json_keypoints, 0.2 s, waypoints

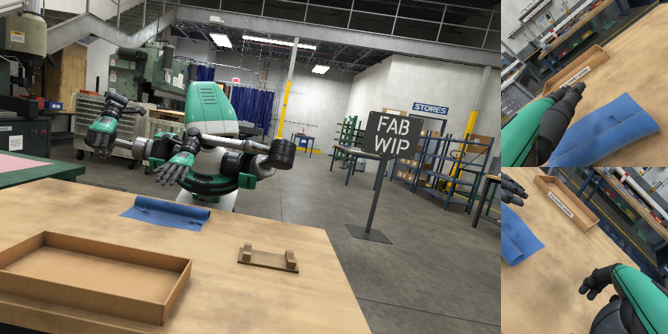R 455 -283 987, 5 1 -100, 98 20 6, 54, tips 15 12 124, 24 82 125, 6 81 125, -10 40 66, -22 39 59. L 487 -29 923, 23 -4 -97, -97 -2 -23, 30, tips 56 -104 75, 27 -143 97, 5 -153 102, -18 -145 97, -40 -123 85. Base. Camera 1367 283 1202, -98 -6 -18, -9 98 16
{"right": {"points": [448.8, -284.0, 1106.4, 419.0, -290.2, 984.5, 491.6, -275.0, 988.6], "thumb": [14.9, 12.1, 124.2], "index": [23.6, 81.5, 125.4], "middle": [6.2, 81.4, 125.2], "ring": [-9.6, 40.4, 65.6], "little": [-21.6, 39.3, 59.3]}, "left": {"points": [458.6, -23.9, 1039.2, 462.4, -29.6, 916.9, 510.6, -28.7, 928.4], "thumb": [55.7, -103.7, 74.7], "index": [26.9, -143.3, 97.3], "middle": [4.6, -153.2, 102.2], "ring": [-18.0, -145.2, 97.3], "little": [-39.6, -122.9, 85.0]}, "base": [0.0, 0.0, 0.000]}

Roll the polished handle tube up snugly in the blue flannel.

{"right": {"points": [449.6, -283.6, 1105.9, 419.5, -289.8, 984.0, 492.7, -274.6, 988.2], "thumb": [14.8, 11.8, 124.3], "index": [23.6, 81.3, 125.3], "middle": [6.3, 81.7, 125.4], "ring": [-9.6, 40.4, 65.7], "little": [-21.2, 39.5, 58.9]}, "left": {"points": [437.3, -23.7, 954.6, 455.0, -37.6, 834.1, 501.5, -35.8, 850.9], "thumb": [55.3, -104.4, 74.8], "index": [27.0, -143.5, 97.2], "middle": [4.9, -153.7, 101.9], "ring": [-18.1, -145.3, 97.2], "little": [-39.5, -123.0, 84.9]}, "base": [-0.3, -0.2, 0.000]}
